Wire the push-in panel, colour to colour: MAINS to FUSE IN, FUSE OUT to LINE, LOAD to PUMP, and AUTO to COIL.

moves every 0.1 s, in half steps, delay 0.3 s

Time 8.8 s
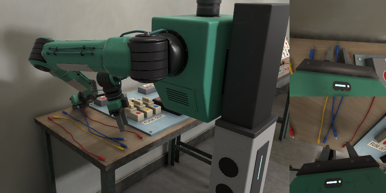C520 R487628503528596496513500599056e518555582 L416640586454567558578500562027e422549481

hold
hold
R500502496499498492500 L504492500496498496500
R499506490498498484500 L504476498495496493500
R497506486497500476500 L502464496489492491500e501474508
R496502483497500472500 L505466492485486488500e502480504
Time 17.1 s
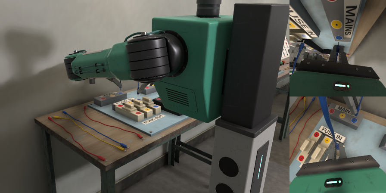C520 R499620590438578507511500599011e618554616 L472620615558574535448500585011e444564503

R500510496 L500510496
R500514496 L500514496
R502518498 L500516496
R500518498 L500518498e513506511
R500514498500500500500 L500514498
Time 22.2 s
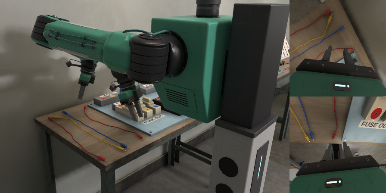C520 R501623511535592481549500587046e537565597 L425619567468595498494500600050e425530485

R497506413481512472500 L455502467503516532500e490498483
R495504411481512474500 L453504467503514532500e483518474
R494502407479512474500 L451506469505516533500e475540465
R493500409480510476500 L455514471505514531500e477540465
R494500425486508484500 L466524480504510521500e484544476
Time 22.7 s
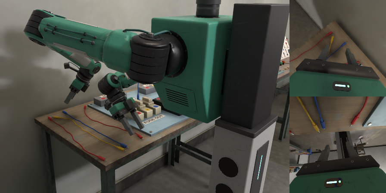C520 R500626487555574462558500582056e528579582 L412620558441581506509500600056e422526480

R498500445493504493500 L479530490e490550485
R501500474 L490520495e493536489
R501498492
R502498500
R504500500500500500500
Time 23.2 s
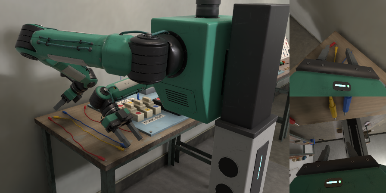C520 R498626468562560449563500578056e523589568 L402626553429569513518500598056e417536472

hold
R502498500
R504498500 L504496502
R506500503 L506496505
hold
hold
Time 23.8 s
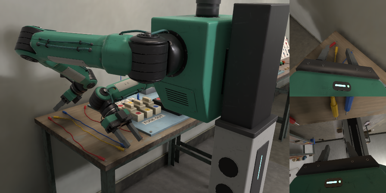C520 R498626468562560449563500578056e522589567 L402627552429569513518500598056e417538472

hold
L496516500500500502471
L490532499
R502498500 L486540499500498500500
L486536499
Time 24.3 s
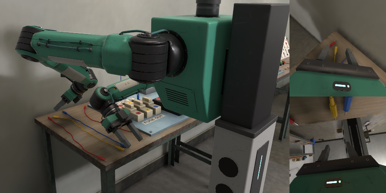C520 R499627468562560449563500578056e523589567 L403626553429569513518500598056e417538472

L492532499
L498528500
L500526498
L502522498
L502512500
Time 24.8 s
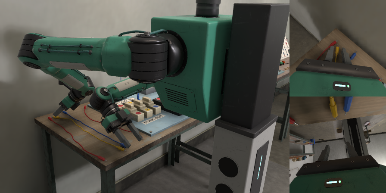C520 R499627468562560449563500578056e523589567 L399636553429569513517500599027e418544473

hold
hold
L502506500500500500473
hold
L502506500500500498500
